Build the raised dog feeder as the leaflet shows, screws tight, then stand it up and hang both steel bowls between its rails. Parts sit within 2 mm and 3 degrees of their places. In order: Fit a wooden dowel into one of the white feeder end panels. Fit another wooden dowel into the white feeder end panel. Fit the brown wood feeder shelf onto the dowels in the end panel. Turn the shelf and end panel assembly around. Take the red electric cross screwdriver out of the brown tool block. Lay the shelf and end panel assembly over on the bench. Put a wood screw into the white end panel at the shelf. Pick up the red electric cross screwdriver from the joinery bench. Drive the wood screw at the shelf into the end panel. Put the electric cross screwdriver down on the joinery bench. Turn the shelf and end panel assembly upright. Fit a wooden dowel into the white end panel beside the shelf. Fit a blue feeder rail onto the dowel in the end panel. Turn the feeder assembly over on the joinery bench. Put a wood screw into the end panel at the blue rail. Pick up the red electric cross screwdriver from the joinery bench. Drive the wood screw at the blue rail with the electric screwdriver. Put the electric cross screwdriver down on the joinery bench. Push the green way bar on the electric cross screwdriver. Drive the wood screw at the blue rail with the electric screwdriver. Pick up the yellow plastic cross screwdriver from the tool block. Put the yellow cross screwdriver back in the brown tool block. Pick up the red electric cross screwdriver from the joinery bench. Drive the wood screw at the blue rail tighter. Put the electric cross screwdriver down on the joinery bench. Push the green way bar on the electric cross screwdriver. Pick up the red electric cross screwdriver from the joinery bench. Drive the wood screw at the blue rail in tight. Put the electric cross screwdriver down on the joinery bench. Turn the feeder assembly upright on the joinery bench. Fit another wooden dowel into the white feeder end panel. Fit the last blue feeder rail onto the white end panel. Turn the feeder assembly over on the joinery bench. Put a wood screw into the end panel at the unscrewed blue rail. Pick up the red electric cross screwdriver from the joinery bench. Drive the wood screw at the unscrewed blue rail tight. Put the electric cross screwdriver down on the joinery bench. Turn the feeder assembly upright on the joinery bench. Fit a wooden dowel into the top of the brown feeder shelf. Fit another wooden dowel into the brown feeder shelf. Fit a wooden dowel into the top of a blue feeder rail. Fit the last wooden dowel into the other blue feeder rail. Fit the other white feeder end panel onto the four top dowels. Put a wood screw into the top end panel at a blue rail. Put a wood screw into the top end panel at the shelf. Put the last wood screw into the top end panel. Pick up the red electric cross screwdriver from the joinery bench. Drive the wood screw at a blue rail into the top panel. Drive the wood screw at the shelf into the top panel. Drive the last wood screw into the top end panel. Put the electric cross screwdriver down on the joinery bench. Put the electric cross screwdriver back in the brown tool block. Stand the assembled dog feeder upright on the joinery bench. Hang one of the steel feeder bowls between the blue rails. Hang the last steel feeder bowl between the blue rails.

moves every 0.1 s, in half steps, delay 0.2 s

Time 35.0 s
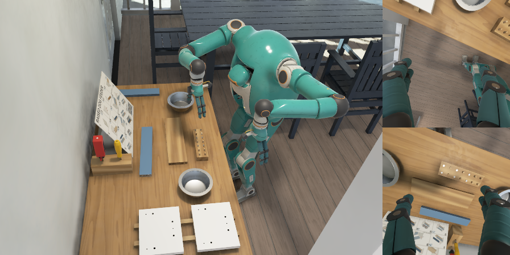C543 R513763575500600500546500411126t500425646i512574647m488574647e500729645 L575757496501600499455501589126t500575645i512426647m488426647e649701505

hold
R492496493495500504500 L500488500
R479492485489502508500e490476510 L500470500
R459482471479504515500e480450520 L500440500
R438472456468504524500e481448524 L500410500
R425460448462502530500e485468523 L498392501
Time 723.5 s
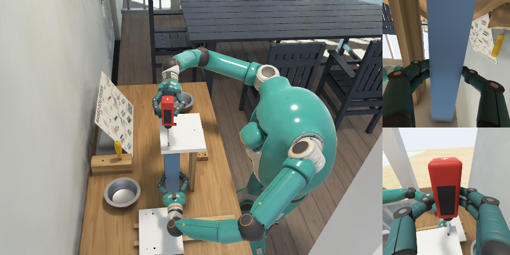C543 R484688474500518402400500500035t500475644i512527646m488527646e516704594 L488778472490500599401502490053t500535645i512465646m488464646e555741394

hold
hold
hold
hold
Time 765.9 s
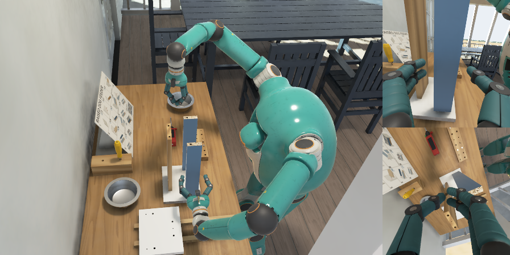C543 R489714523500600500597500475001t500490646i512509647m488508646e529666588 L511772466486497599599497514080t500549645i512452647m488453646e558715385

R474488397501484502500
R476494396500484503500
R478498402498484501500
R482508419498488501500
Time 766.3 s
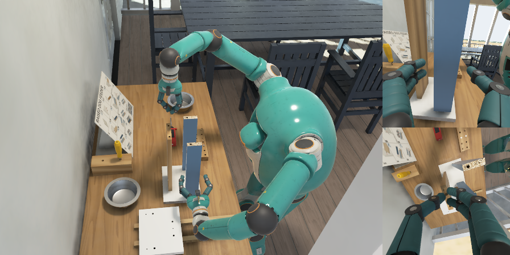C543 R484710502501600501599499488001t500490646i512509647m488508646e525666566 L511772466486497599599497514080t500549645i512452647m488453646e558715385

R486522441501492502500
R492528469
R495528489498498501500
R497516500
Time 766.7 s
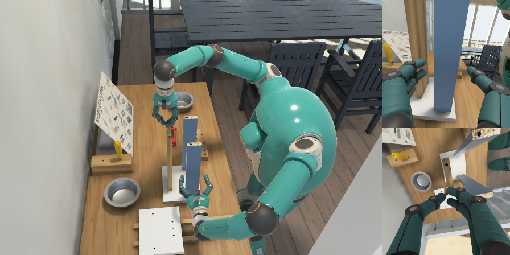C543 R481713486501600501600500497001t500490646i512509647m488508646e525671545 L511772466486497599599497514080t500549645i512452647m488453646e558715385

R498506501
hold
hold
hold
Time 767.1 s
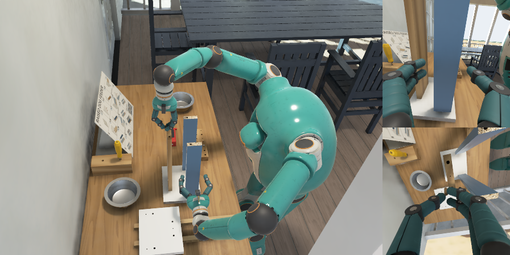C543 R481716486500600500600500497001t500490646i512509647m488508646e524673545 L511772466486497599599497514080t500549645i512452647m488453646e558715385

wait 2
R505504496
R509510496
R512516493
R517518493
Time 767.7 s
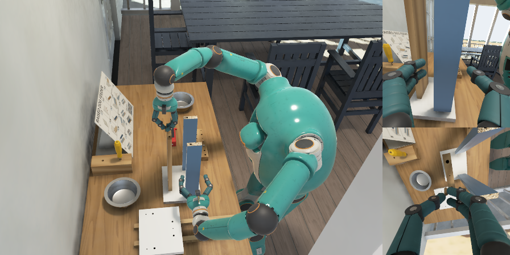C543 R481716485500600500600500497001t500490646i512509647m488508646e524673545 L511772466486497599599497514080t500549645i512452647m488453646e558715385

R516516491
R511512492
hold
R502502499
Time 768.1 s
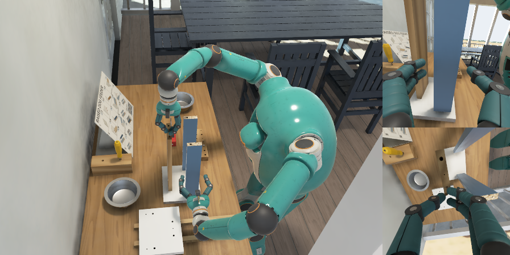C543 R484720484500600500600500497001t500490646i512509647m488508646e524673547 L511772466486497599599497514080t500549645i512452647m488453646e558715385

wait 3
R500502500
R499504498
R499506498
R499508498
